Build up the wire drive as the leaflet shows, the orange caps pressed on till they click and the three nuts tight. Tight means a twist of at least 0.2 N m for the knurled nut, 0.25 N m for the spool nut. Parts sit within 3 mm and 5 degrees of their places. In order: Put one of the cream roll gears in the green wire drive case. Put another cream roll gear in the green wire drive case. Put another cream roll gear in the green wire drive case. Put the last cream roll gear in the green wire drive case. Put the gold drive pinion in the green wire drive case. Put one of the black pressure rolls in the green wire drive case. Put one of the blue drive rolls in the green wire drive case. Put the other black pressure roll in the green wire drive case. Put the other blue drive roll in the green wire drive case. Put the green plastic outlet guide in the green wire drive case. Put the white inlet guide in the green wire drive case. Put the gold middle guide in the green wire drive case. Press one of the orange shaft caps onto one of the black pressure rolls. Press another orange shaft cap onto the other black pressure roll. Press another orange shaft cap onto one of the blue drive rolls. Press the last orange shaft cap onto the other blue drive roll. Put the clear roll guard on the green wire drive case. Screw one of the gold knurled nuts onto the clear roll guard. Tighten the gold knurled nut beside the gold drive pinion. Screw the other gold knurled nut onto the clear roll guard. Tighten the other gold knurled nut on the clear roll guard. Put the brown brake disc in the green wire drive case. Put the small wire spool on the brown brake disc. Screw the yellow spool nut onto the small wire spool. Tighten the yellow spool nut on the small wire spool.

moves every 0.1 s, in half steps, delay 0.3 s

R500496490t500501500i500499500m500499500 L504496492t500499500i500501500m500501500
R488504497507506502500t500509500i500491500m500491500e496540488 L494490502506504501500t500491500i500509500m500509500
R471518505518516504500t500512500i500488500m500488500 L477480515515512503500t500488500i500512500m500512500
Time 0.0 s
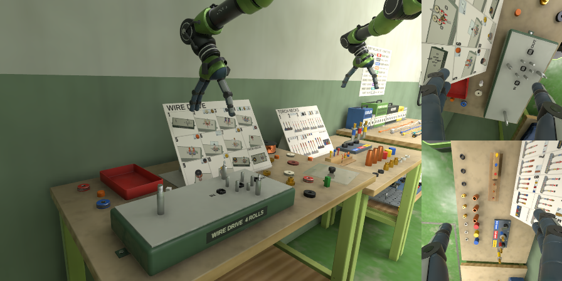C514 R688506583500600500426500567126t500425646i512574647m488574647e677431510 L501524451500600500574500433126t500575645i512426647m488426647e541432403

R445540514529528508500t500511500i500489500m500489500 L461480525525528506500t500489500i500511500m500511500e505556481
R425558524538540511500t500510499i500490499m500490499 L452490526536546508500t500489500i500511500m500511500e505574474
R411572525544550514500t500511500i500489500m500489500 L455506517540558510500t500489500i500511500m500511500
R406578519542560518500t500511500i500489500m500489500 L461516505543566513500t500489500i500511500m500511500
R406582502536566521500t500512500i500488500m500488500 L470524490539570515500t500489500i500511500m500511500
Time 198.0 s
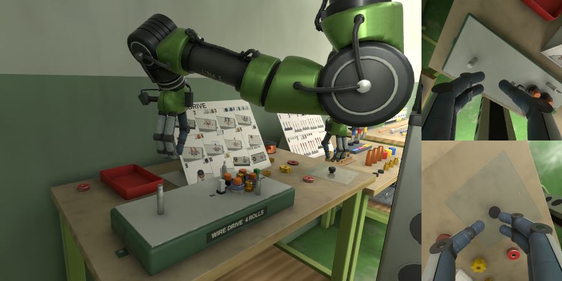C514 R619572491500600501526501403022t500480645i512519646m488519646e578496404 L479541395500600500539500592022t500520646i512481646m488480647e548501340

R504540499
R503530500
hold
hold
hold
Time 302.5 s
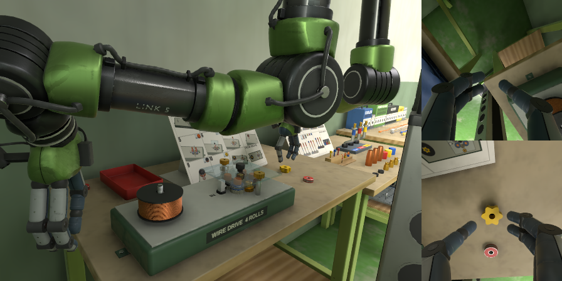C514 R575574494500600500578500563048t500467645i512532647m488532647e600502421 L448555335500600500493500600022t500520646i512481646m488480647e529503349

R502526499
R503514500
hold
R502502499
hold
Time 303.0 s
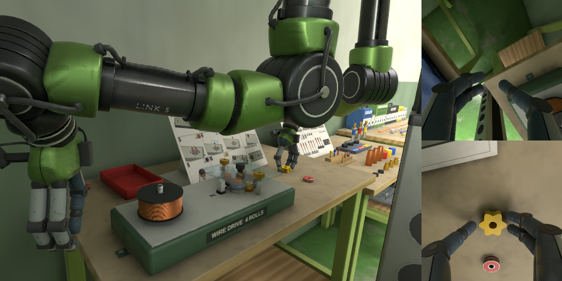C514 R575583494500600500578500563048t500467645i512532647m488532647e600502423 L448555335500600500493500600022t500520646i512481646m488480647e529503349

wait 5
Rt500505500i500494500m500495500
hold
Rt500505500m500495500
Rt500505500i500494500m500495500
Rt500505500i500494500m500495500
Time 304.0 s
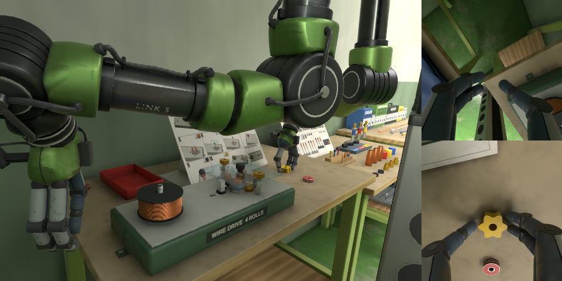C514 R575584493500600500578500563047t500468645i512532647m488532647e600502423 L448555335500600500493500600022t500520646i512481646m488480647e529503349

Rt500505500i500494500m500495500
Rt500502499i500498499m500499499
Rt500506498i500495498m500496499
Rt500510497i500492497m500493498
Rt500511497i500491497m500492498
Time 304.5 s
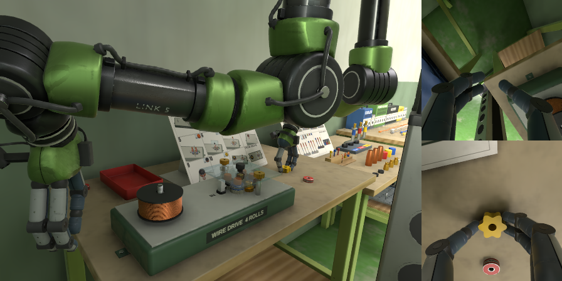C514 R575584493500600500578500563035t500473646i512525648m488525647e600502423 L448555335500600500493500600022t500520646i512481646m488480647e529503349

R498488497500498500500t500511497m500492498
R493468490i500491498m500492498
R485440481500494500500
R475416471500492500500
R467398460500488500500
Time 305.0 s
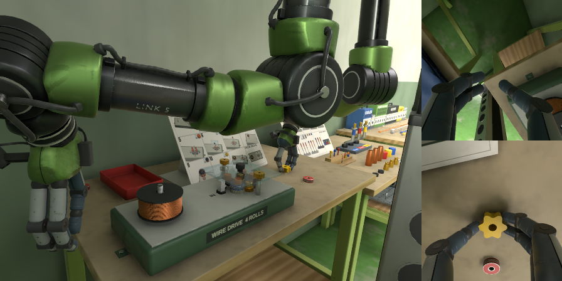C514 R575583493500600500578500563033t500475645i512524646m488525647e600502423 L448555335500600500493500600022t500520646i512481646m488480647e529503349

R459390453500488500500
R451394442498488501500
R441404432498488501500
R431422419498486501500
R422438411498482501500
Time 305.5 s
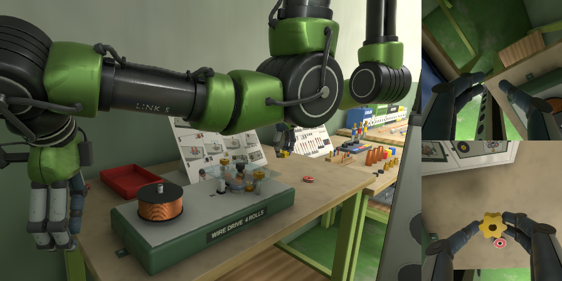C514 R568565487501600501573499568033t500475645i512524647m488525647e603501416 L448555335500600500493500600022t500520646i512481646m488480647e529503349

R417454405498474501500
R412466401498468501500
R410474398498462501500
R410482398498462501500
R408486396498462501500
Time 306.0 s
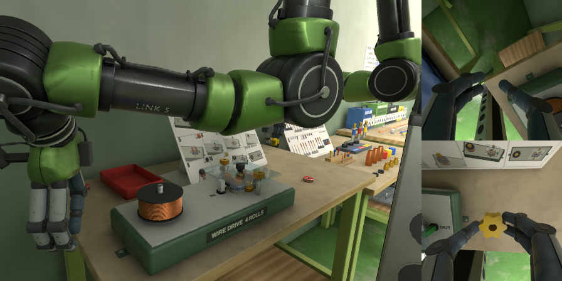C514 R553551470501600501564499577033t500475645i512524647m488525647e613499413 L448555335500600500493500600022t500520646i512481646m488480647e529503349

R408492396497466502500
R407494398497468502500
R408498396497468502500
R407500395498468501500
R407500395498468501500
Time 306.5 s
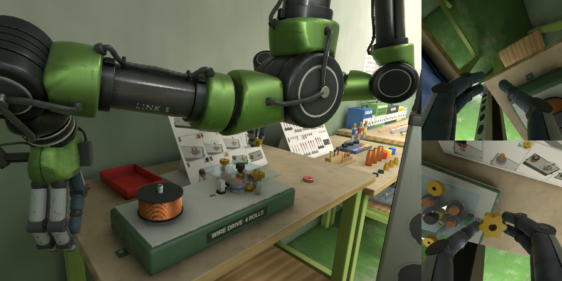C514 R534547449501600501542499591033t500475645i512524647m488525647e618501425 L448555335500600500493500600022t500520646i512481646m488480647e529503349

R407500395498468501500
R406500396497468502500
R408500396497466502500
R408500396498464501500
R408500396498462501500
